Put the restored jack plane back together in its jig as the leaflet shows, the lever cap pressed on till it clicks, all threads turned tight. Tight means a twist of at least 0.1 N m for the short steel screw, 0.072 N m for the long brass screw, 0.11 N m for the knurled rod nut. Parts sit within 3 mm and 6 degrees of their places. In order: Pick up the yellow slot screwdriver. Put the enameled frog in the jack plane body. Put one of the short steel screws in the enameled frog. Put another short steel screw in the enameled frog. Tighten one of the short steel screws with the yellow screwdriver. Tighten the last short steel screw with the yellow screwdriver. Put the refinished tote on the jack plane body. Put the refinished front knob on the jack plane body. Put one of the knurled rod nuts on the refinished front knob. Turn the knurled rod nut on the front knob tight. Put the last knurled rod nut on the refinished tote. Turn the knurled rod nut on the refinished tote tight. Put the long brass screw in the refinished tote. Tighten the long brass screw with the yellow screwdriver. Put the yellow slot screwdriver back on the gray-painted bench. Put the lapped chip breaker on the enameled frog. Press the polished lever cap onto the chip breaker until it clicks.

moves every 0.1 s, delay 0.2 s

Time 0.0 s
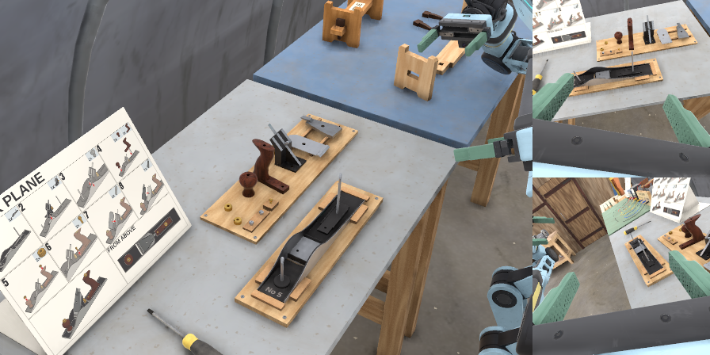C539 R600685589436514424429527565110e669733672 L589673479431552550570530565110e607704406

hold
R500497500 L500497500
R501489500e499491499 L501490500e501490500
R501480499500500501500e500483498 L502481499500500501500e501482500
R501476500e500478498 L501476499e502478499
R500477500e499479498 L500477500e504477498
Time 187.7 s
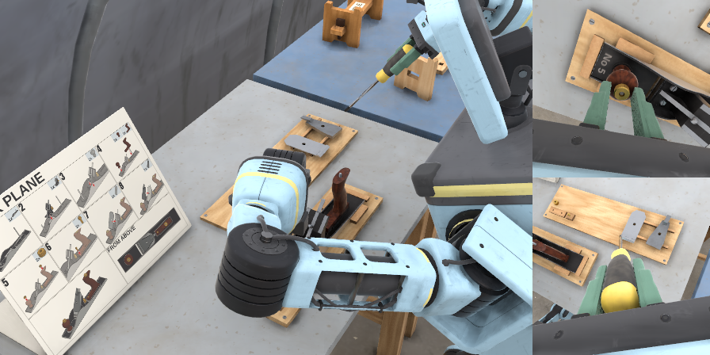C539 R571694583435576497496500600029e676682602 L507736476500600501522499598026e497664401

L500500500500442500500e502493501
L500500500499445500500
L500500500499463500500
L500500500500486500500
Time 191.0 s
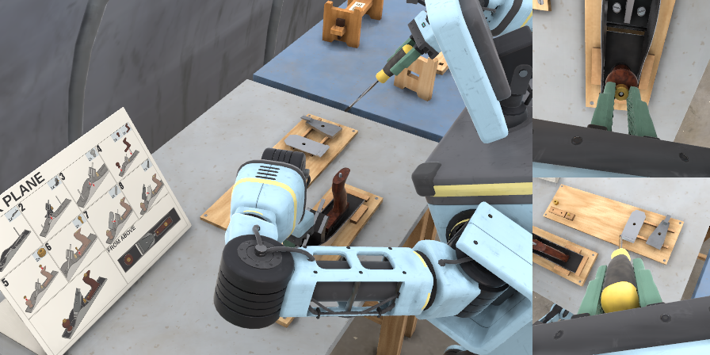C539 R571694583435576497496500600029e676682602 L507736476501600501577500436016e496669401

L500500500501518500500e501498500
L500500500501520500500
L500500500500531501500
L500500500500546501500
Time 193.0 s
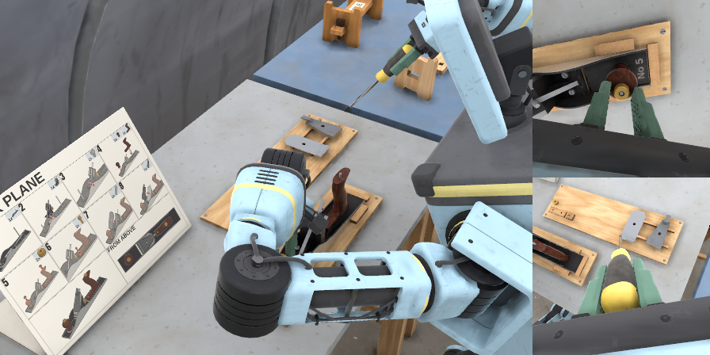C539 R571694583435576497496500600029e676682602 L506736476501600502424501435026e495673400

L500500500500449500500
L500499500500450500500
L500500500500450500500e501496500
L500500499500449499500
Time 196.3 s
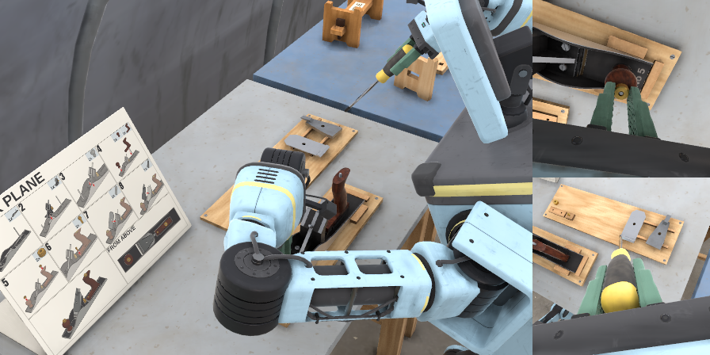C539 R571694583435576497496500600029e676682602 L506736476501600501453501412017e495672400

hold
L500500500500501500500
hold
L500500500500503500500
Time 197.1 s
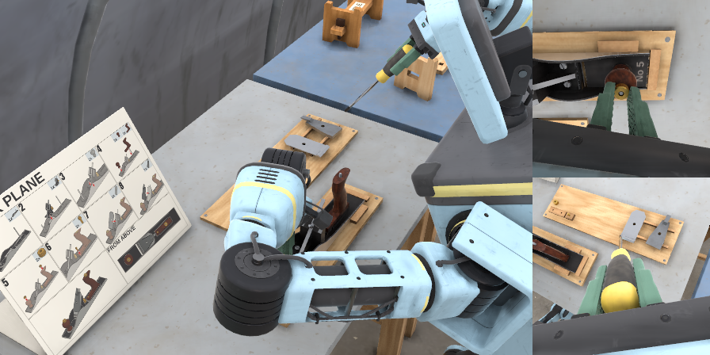C539 R571694583435576497496500600029e676682602 L506736476500600501425501434017e495672400

hold
hold
L500500500500500500510
hold
L500499500
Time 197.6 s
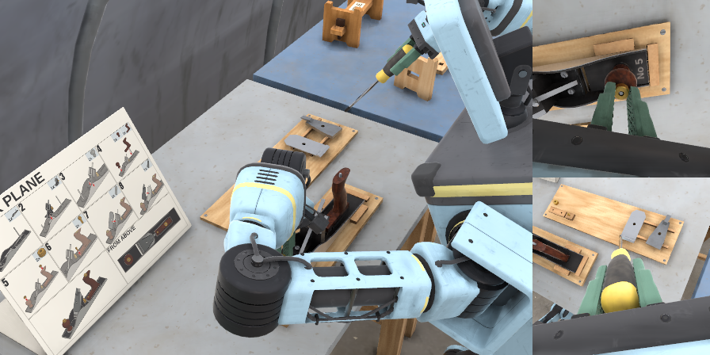C539 R571694583435576497496500600029e676682602 L506736476500600501419501442016e495673400

hold
L500500500500488500500
L500500500500466500500e501496501
L500500500500450500500
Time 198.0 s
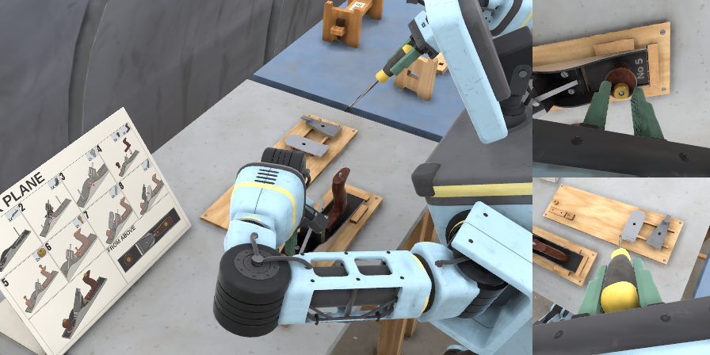C539 R571694583435576497496500600029e676682602 L506736476500600501419501442026e495673400

L501500500500446500500
L500500500499446499500e501494502
L500500500499446499500
L500500500500445500500
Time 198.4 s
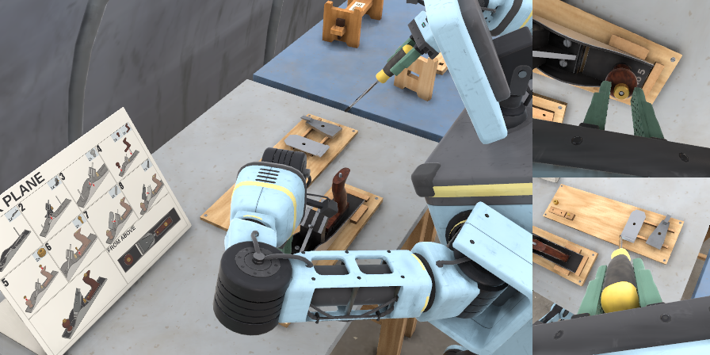C539 R571694583435576497496500600029e676682602 L507736476500600502471502404026e495672400

L500501499500446500500e501498500
L500500500500445500500
L500500500499445500500e501494501
L500500500499446500500
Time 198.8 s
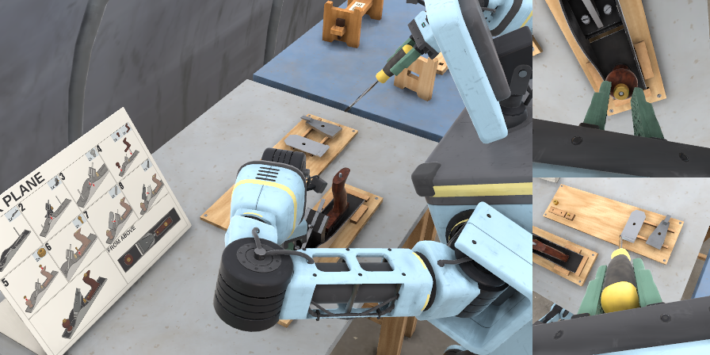C539 R571694583435576497496500600029e676682602 L506736476501600501550501414026e496670400

L500500500500446500500
L500500500500445500500e501496500
L500500500499446500500
L500500500499446500500
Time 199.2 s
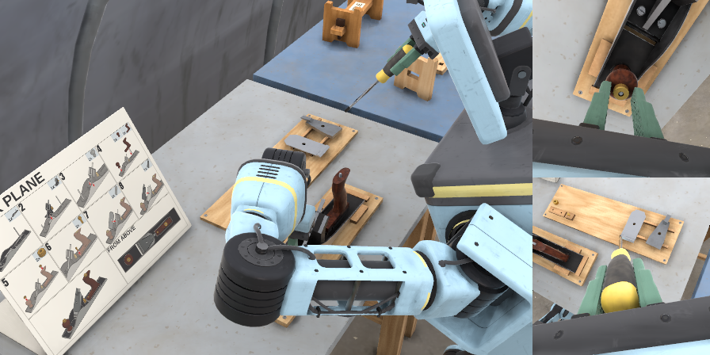C539 R571694584435576497496500600029e676683602 L507736476500600501598500479026e496669401

L500500500500446500500e501496499
L500500500500446500500
L500500500499445500500e501494502
L500501500499445500500
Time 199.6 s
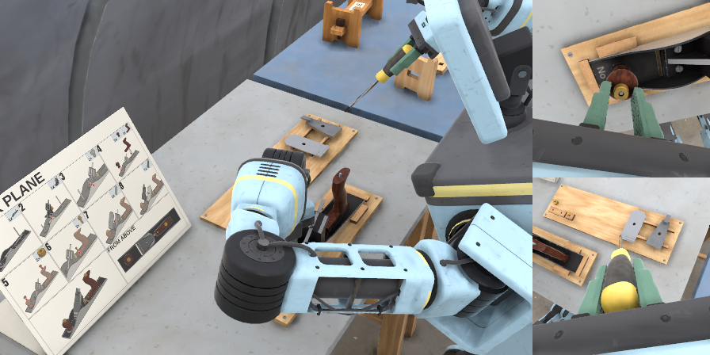C539 R571694584435576497496500600029e676682602 L506736476500600501582499558026e496667401

L500500500500446500500e502494501
L500500500500446500500
L500499499499446500500e502493501
L500500500499445500500
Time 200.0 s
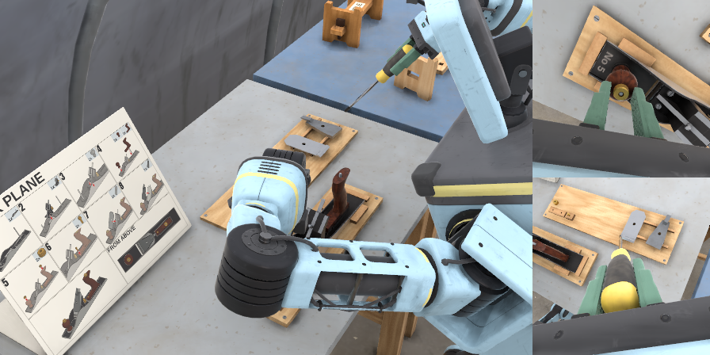C539 R571694583435576497496500600029e676682602 L506737476500600502512498599026e497664401

L500500500500446500500
L500500500500458500500e501496500
L500500500500480500500
L500500500
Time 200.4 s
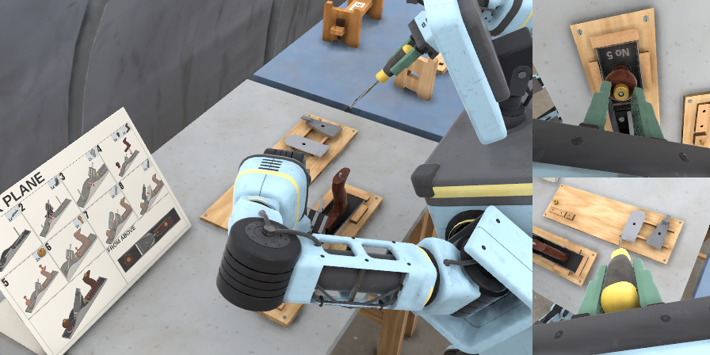C539 R571694583435576497496500600029e676683602 L507736476500600502435499576026e498662402

hold
hold
L500500500500501500483
hold
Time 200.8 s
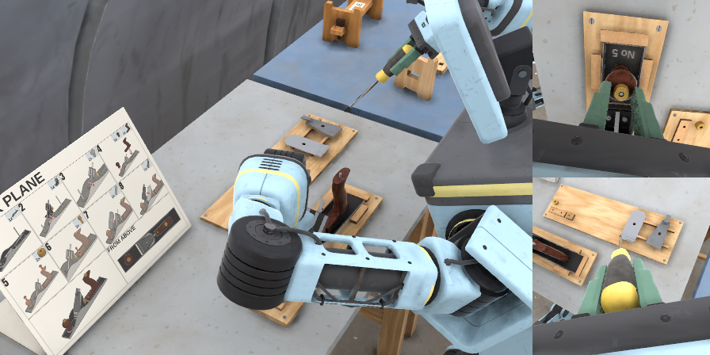C539 R571694583435576497496500600029e676682602 L506736476500600502423499563026e498662402

hold
hold
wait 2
L500500500500507500500
L500500500500521500500
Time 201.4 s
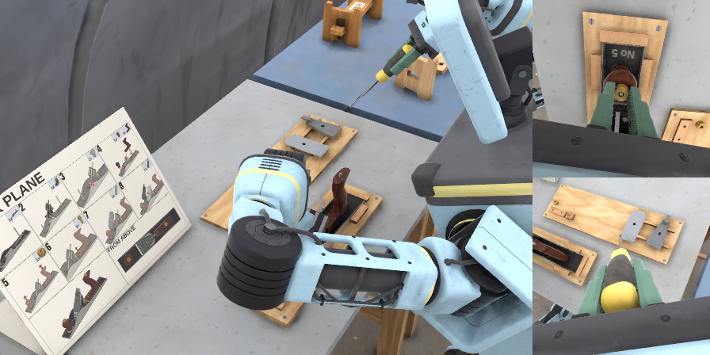C539 R571694583435576497496500600029e676682602 L506736476500600502423499564017e498662402

L500500500500531500500e500500501
L500500500500533500500
L500500500500533500500
L500500500500533500500
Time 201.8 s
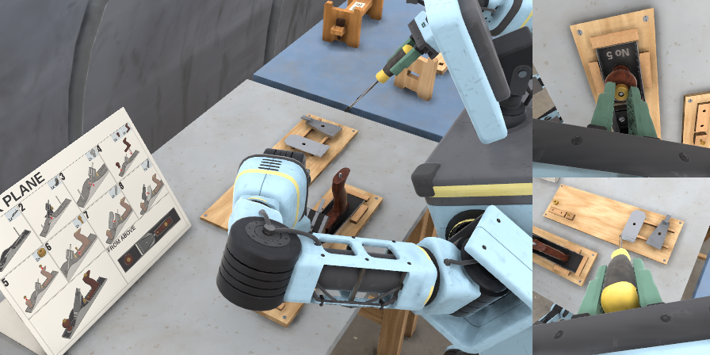C539 R571694583435576497496500600029e676682602 L506736476500600501448499586016e498662402

L500500500501529500500
L500500500501520500500
L500500500500513500500
L500500500500511500500
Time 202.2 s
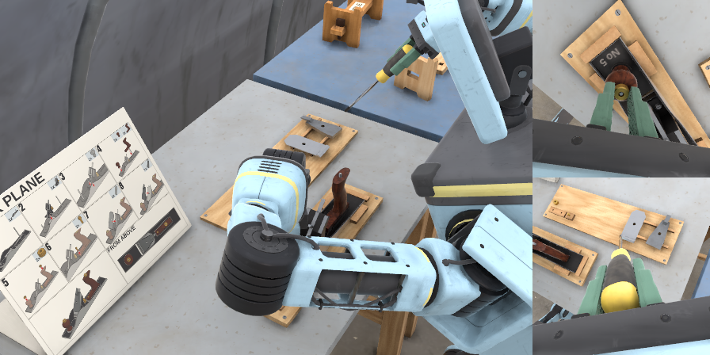C539 R571694583435576497496500600029e676682602 L506736476500600502490498599017e497664401

L500500500500512500500
L500500500500511500500e501497502
L500500500500516500500
L500500500500525500500
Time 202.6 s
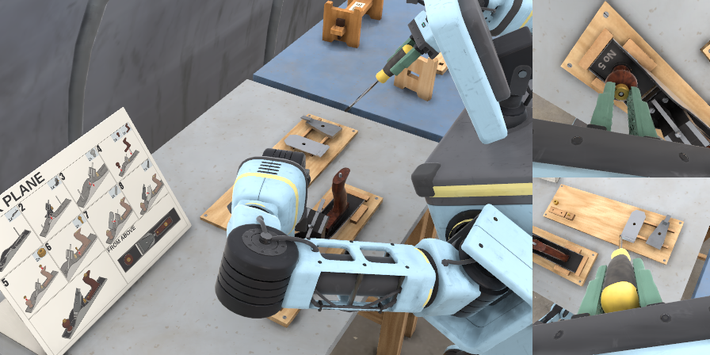C539 R571694583435576497496500600029e676682602 L506736476501600501508499600017e497665401

L500500500501531500500
L500500500501533500500
L501500500500529500500
L500500500500488500500
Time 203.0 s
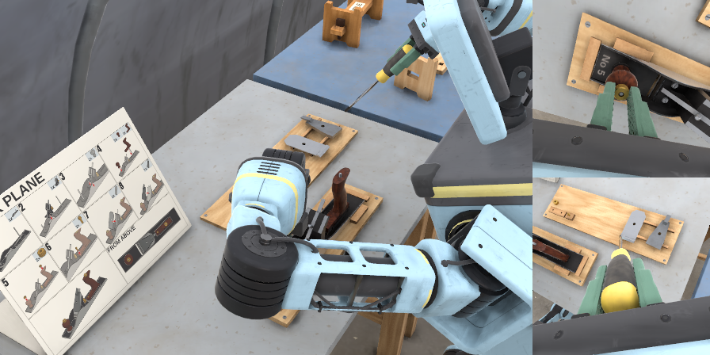C539 R571694583435576497496500600029e676683602 L506736476501600502545498589017e497665401

hold
hold
hold
hold
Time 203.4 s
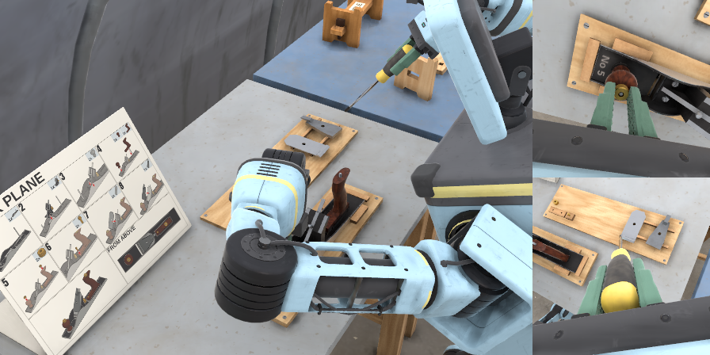C539 R571694583435576497496500600029e676683602 L506736476501600502542498591016e497666401

L500500500500505500500e501496501
L500500500500509500500
L500500500500507500500
hold
hold
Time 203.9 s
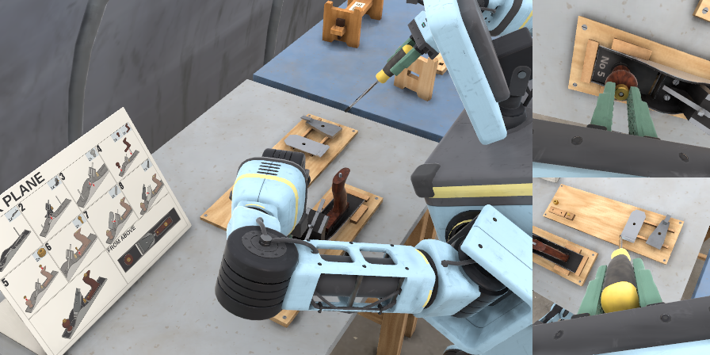C539 R571694583435576497496500600029e676683602 L506736476501600502547498588017e497665401

L500500500500505500500
L500500500500509500500
L500500500500507500500
hold
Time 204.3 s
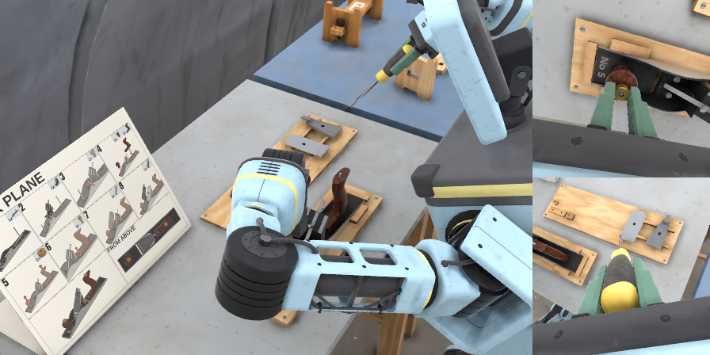C539 R571694583435576497496500600029e676683602 L506736476501600502551498586017e497666401

hold
L500500500500501500515
hold
hold
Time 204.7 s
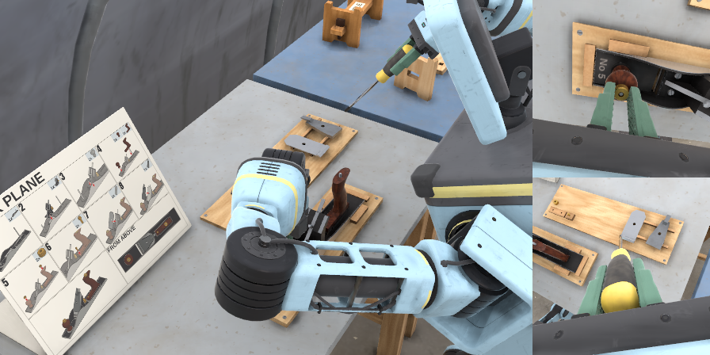C539 R571694583435576497496500600029e676683602 L506736476501600501556498583017e497666401

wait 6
L500499500
L500493500
L499487502
L493488513
